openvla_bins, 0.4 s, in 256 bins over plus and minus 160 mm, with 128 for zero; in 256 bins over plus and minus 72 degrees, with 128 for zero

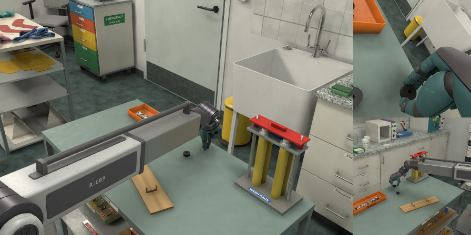R 116 106 1404, -1 87 50, 27 -48 84, 20, tips 15 28 122, 24 62 123, 6 64 123, -8 29 67, -17 31 58. Base. Camera 818, 2 -87 -49

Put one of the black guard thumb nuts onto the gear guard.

132 114 115 128 125 126 13 128 129 127 128 128 127 128 128 128 128 128 127 128 128 128 128 128 128
